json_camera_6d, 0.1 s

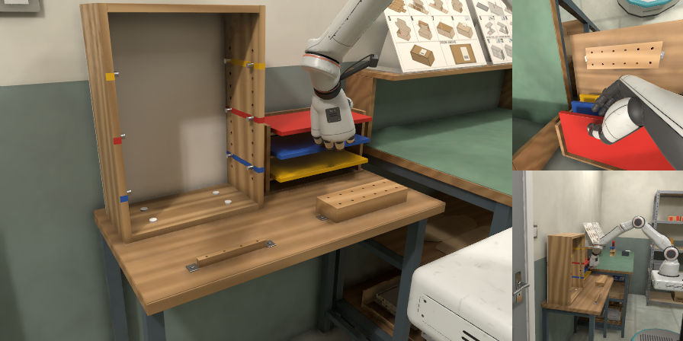R 245 -134 1202, 22 -6 97, 15 99 2, 30, tips 22 41 177, 30 92 178, 5 92 178, -18 93 173, -39 96 155. Base. Camera 480, 0 -94 -35
{"arm": {"position": [0.245, -0.134, 1.202], "rotation": [0.964, -0.136, -0.227, 0.146, 0.989, 0.024], "gripper": 0.030, "thumb": [0.022, 0.041, 0.177], "index": [0.030, 0.092, 0.178], "middle": [0.005, 0.092, 0.178], "ring": [-0.018, 0.093, 0.173], "little": [-0.039, 0.096, 0.155]}, "base": [0.000, 0.000, 0.000]}

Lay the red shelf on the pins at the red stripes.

{"arm": {"position": [0.236, -0.138, 1.214], "rotation": [0.965, -0.136, -0.226, 0.145, 0.989, 0.026], "gripper": 0.030, "thumb": [0.021, 0.040, 0.177], "index": [0.030, 0.092, 0.178], "middle": [0.005, 0.092, 0.178], "ring": [-0.018, 0.093, 0.173], "little": [-0.039, 0.095, 0.155]}, "base": [0.000, 0.000, 0.000]}
